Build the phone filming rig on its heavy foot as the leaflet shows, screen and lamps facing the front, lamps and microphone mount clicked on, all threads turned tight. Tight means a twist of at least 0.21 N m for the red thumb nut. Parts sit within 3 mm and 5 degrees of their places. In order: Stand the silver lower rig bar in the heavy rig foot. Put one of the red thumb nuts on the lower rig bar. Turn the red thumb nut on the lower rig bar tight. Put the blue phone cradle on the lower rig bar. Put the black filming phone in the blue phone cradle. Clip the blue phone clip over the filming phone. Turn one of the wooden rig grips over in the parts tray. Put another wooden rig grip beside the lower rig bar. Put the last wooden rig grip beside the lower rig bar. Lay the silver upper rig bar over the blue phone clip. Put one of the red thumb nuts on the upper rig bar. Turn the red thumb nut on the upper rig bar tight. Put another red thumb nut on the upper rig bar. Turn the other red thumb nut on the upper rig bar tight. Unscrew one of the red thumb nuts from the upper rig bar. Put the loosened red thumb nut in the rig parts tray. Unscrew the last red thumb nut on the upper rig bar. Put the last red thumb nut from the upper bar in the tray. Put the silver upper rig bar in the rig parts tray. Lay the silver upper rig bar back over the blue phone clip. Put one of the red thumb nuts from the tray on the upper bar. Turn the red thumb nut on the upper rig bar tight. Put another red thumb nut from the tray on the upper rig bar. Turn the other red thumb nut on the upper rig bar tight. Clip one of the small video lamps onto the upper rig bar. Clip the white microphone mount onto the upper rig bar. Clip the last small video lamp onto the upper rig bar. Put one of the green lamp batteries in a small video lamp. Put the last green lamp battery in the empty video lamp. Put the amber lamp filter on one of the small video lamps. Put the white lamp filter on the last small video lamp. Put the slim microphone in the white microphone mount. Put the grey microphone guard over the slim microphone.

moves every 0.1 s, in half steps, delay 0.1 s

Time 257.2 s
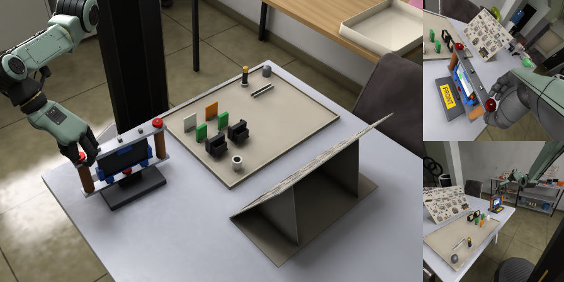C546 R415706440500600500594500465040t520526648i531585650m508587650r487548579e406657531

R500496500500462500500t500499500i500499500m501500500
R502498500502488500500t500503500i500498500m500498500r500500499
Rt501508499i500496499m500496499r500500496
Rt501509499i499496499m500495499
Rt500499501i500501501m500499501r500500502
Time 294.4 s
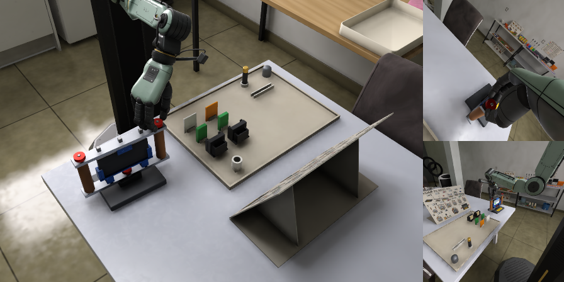C546 R463706472500600499442500418030t520533648i530581649m508582649r486549578e431656573

Rt500499501i500500501m500499501r500500501
Rt500497501i500497501m500497501
Ri500496500m500496500
Rt500498500i500493500m500495500
Ri500494500m500495500
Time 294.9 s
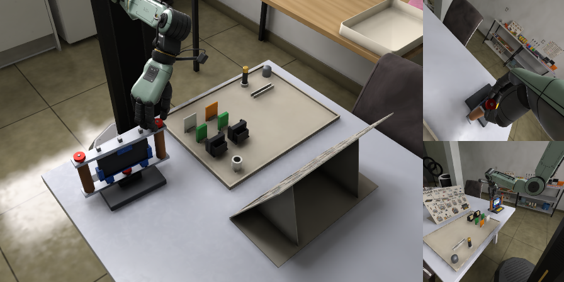C546 R463706472500600499443499418029t520531649i531578650m508579650r486549579e431656573

R500500500i500494500m500495500
Ri500499499m500495500
Rt500503500i500497499m500499500
Rt501511498i499493498m500496498r500500498
Rt501520495i498489497m499492496r500500496
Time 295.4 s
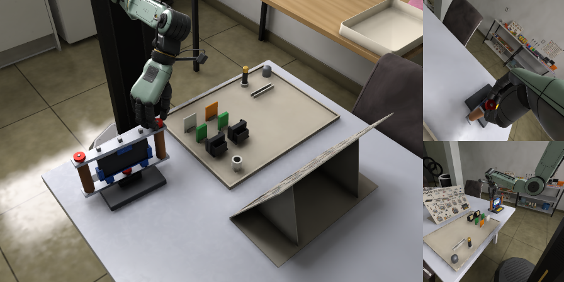C546 R463706472500600499442499418023t520531649i531574650m508574650r486549580e431656573

Rt502521494i498488496m499490495
Rt501516496i498490497m499492497r500500497
Rm500493497r500500497
Rr500500497
Rr500501497
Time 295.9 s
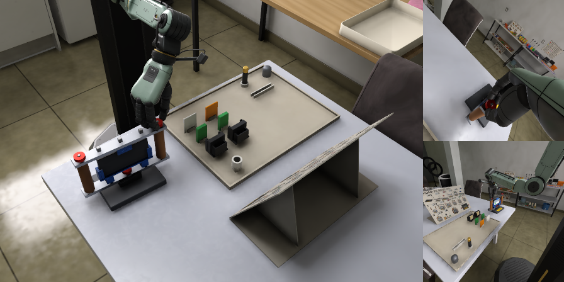C546 R463706472500600499442499418020t519534648i531573650m508573650r486549574e431656573

R500500502500496500500t502520494i498488496m500491496r500501497
R500500502500472500500t502522493i498486495m499490495r500501497
R500500500500446500500t502523493m499489495r500501497
R500500500500436500500i498485495m499490496
R500500502500438500500m500492497r500501498
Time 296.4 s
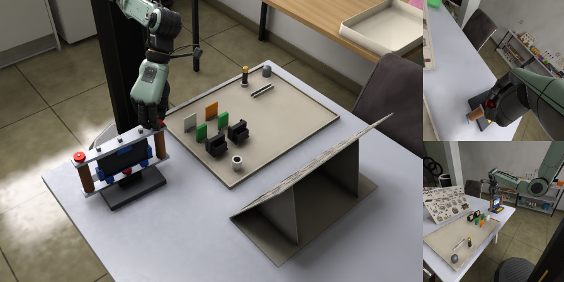C546 R463706472500600500466500406019t522534648i531573650m507571649r486550569e428657577

R500498500500440500500
R502498500500442498500t494520493i497484494r500501499
R504498499498444498500
R504498501498444498500t491520493m501495497
R502498502500444498500
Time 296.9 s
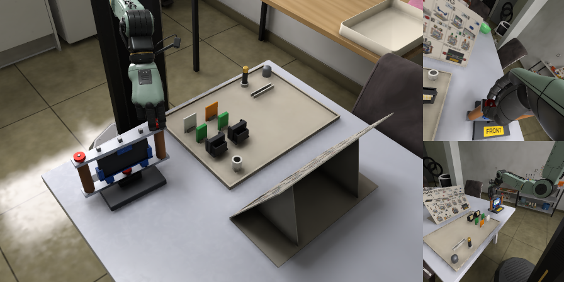C546 R462706472500600500521500402017t525536648i532573650m507570649r486552567e424658582

R502498500500462500500
R500498500
Rt497518494i497487495m500493497
Rt498521493i497486495m500491496
hold
hold
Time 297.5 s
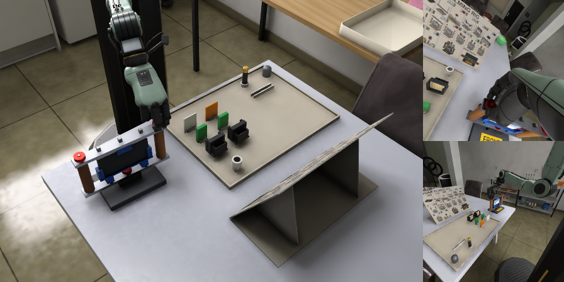C546 R463706472500600500541500409018t520535648i532572650m508572649r486552567e423658580

Rm500491497
R498498500
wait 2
R498498500500486500500
R498498500500474500500
R498498500500470500500
R498498500500468500500
R498498500502468500500
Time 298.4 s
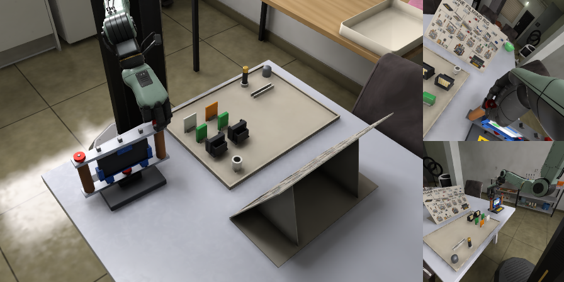C546 R463706472500600499557499418018t520535648i532572650m508572649r486552567e423658579

R498498500502470500500
R498498502500470500500
R498498502500468500500
R498500500502468500500
R498498500502470500500
